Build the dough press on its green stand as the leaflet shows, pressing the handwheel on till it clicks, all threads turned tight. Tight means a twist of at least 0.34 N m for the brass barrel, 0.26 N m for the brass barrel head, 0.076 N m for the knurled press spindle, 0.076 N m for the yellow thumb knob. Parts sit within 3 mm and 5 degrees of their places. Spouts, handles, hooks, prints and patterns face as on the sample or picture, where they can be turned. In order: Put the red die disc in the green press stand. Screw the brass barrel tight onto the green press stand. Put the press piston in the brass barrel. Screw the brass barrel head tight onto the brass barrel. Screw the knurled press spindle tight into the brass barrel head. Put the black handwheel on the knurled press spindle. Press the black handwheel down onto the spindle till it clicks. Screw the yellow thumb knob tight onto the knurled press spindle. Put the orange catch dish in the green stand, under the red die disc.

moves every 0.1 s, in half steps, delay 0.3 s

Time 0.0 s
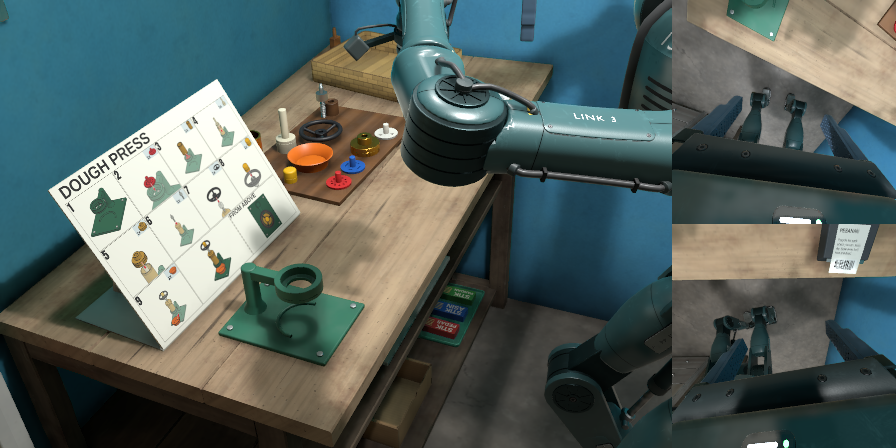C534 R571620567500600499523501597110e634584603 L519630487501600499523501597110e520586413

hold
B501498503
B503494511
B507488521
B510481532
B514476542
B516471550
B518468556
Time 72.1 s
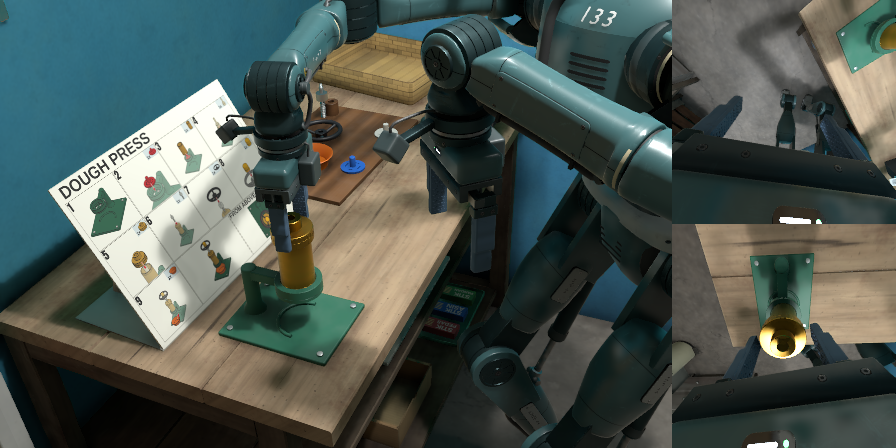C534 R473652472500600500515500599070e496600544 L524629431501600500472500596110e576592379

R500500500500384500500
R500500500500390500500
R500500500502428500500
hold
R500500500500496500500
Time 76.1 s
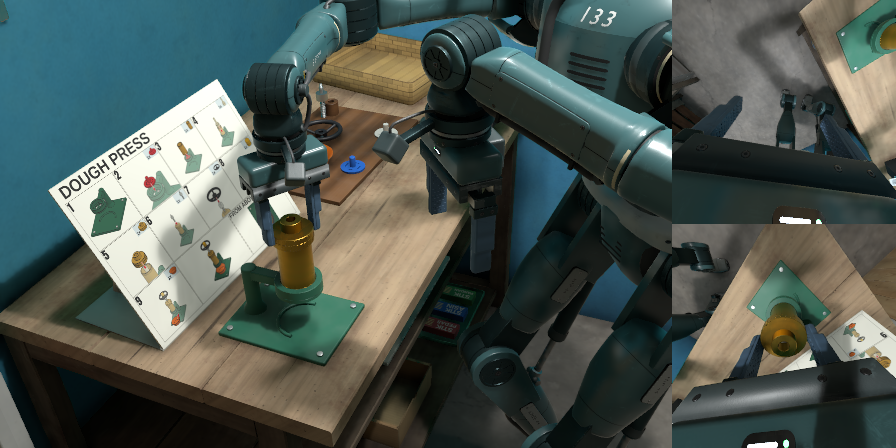C534 R473653472500600501408500461059e496600543 L524630430501600500472500596110e576592379

hold
hold
R502500500500498500511
hold
hold
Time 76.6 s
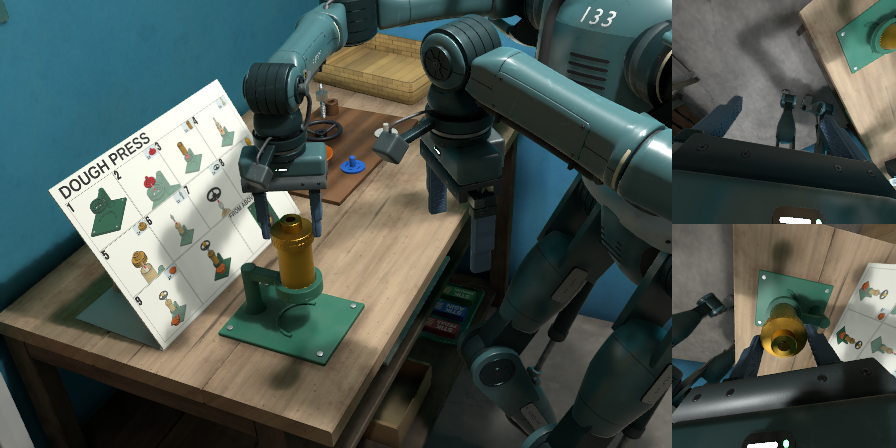C534 R473653472500600500400500502059e496601544 L524630431501600500472500596110e576592379

R500500500500500502500
R498500500500494502500
R500500500500458500500
R500500500500418500500
R500500500502394500500
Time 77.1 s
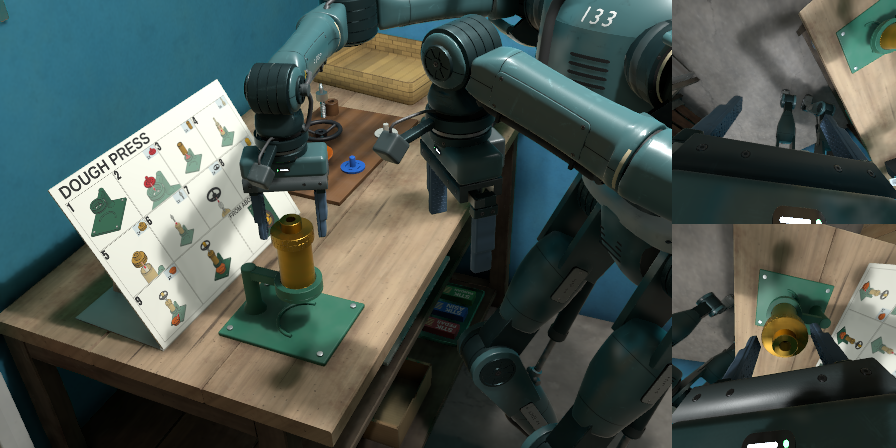C534 R473653472500600500400500501070e496601544 L524629431501600500472500596110e576592379

R500498500502392500500
R500498500502392500500
R500500500500390500500
R500502500500390500500
R500500500500392500500
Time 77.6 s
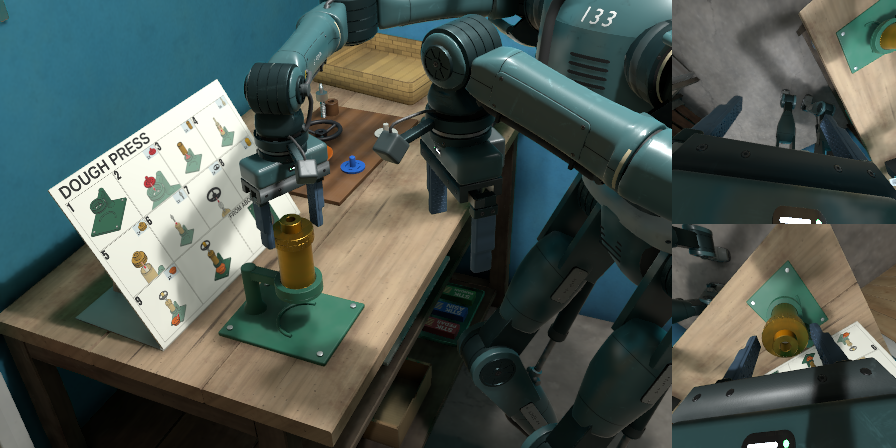C534 R473653472500600500427500432070e496600544 L524629431501600500472500596110e576592379

R500500500502392500500
R500500500502390500500
R500500500500390500500
R500500500500390500500
R500500500500392500500
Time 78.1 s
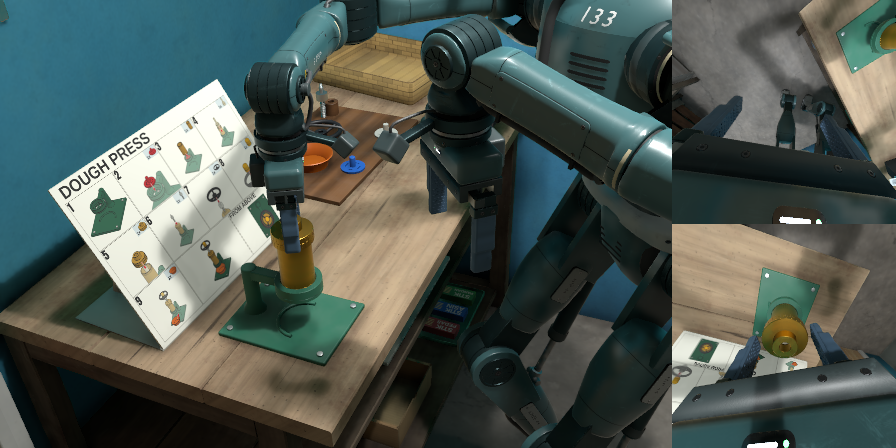C534 R473653472500600500515500401070e496600544 L524629431501600500472500596110e576592379

R500500500502392500500
R500500500502392500500
R500500500502392500500
R500500500500390500500
R500500500500390500500
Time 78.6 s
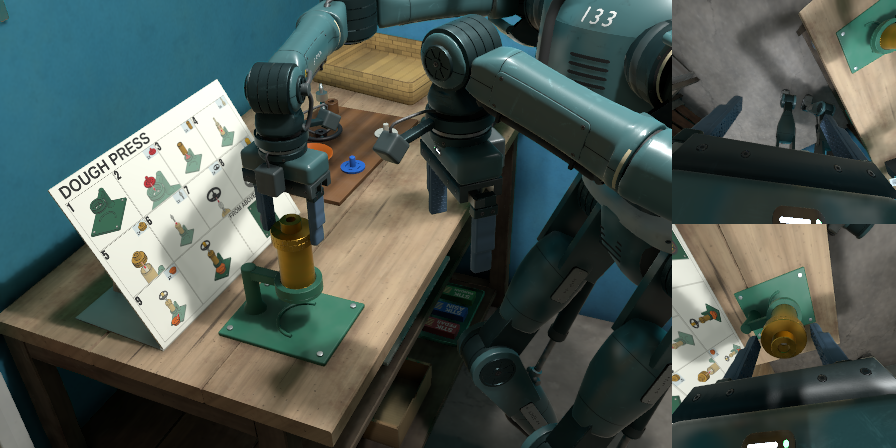C534 R473653472500600500590500457070e496600544 L524629431501600500472500596110e576592379

R500500500500390500500
R500500500502392500500
R500500500502392500500
R500500500502400500500
R500500500500434498500
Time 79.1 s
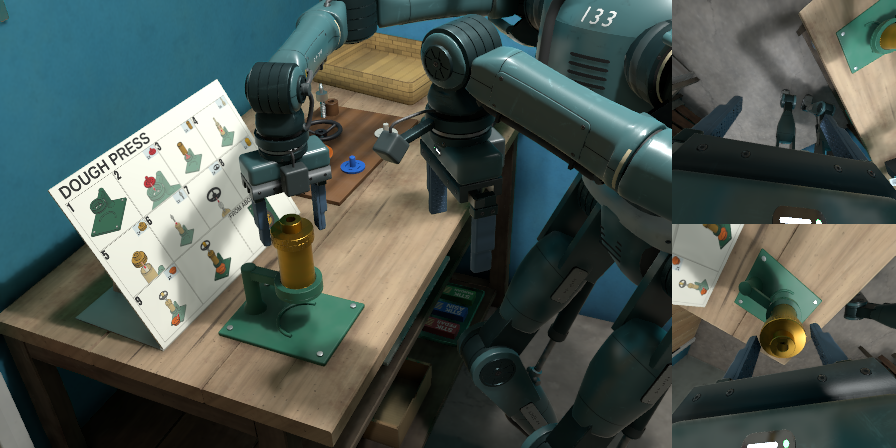C534 R473653472500600500586500550070e496600544 L524629431501600500472500596110e576592379

hold
R500500500500496500500
R500500500500500500460
R500500500500500500460
R500500500500500500460
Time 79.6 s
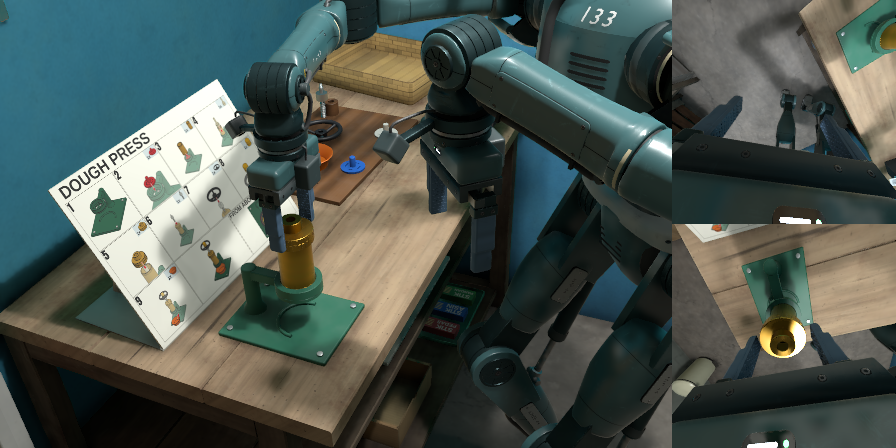C534 R473653472500600500545500589070e496600544 L524629431501600500472500596110e576592379

R500500502502500500460
R500500502500508500490
R500502502500544500490
R500502502500584500490
R500502502500604500500
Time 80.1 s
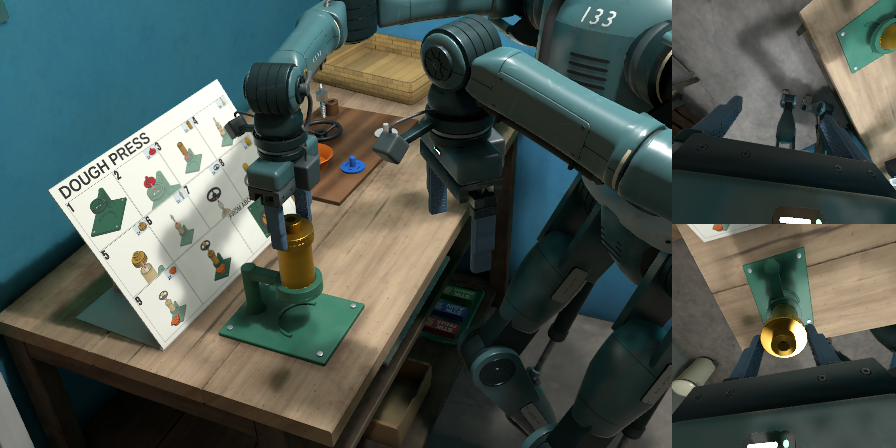C534 R473653472500600500545500590058e496600544 L524629430501600500472500596110e576592379

R502502502500610500500
R502502502500610500500
R502502502500610500500
R502502502498610500500
R502502502498610500500
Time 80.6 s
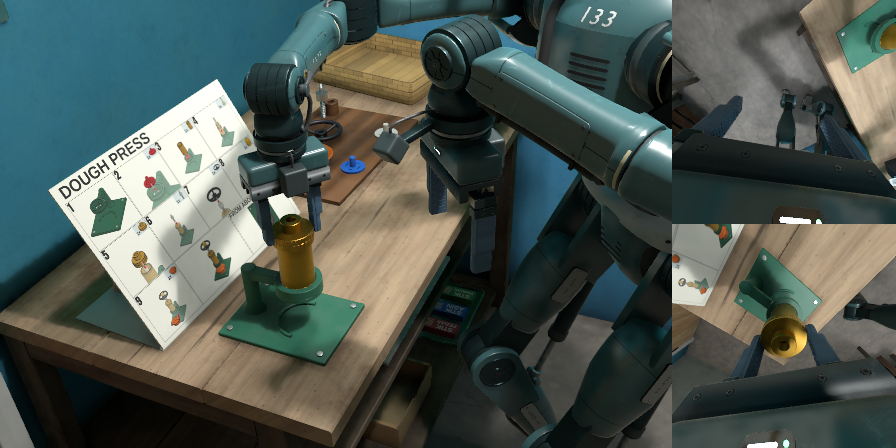C534 R473653472500600500594500533058e496600543 L524630430501600500472500596110e576592379

R502502502500610500500
R502502502500610500500
R502502502500610500500
R502502502500610500500
R502502502500610500500
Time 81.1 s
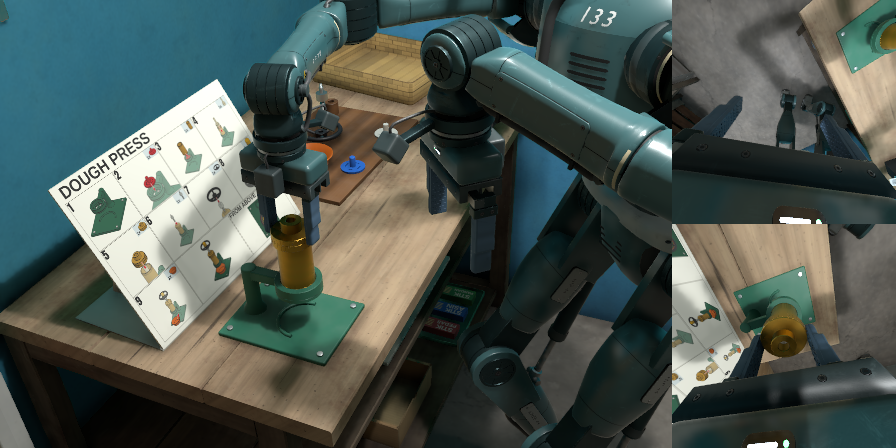C534 R473653472500600500581500441058e496600544 L524630430501600500472500596110e576592379

R502502502498608500500
R504502502498610500500
R504502502498610500500
R504502502498610500500
R502502500498610500500
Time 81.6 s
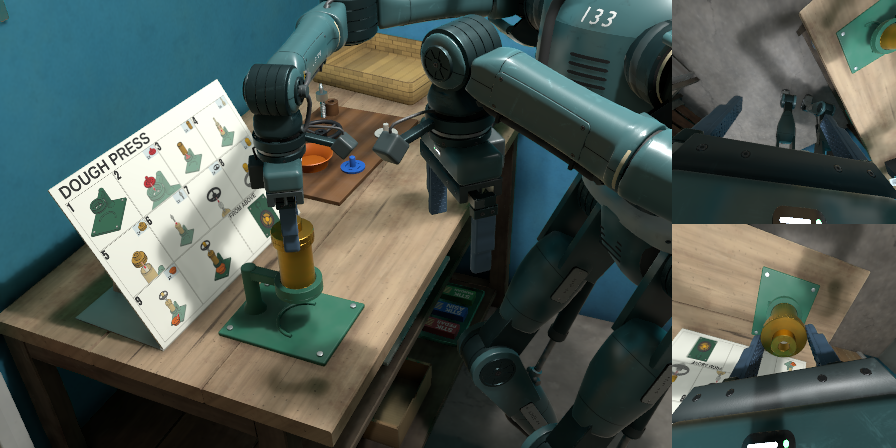C534 R473653472500600500498500400058e496600543 L524630430501600500472500596110e576592379

R502502500498610502500
R502502500498610502500
R502502500498612502500
R502502502498610500500
R502500500498572500500
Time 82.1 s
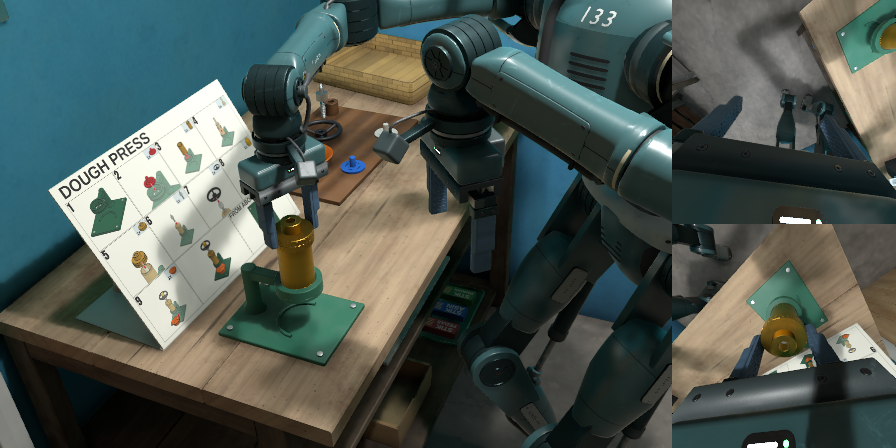C534 R473653472501600501417501444059e496600543 L524630430501600500472500596110e576592379

R502500502500532500500
hold
hold
R502500500500504500515
hold
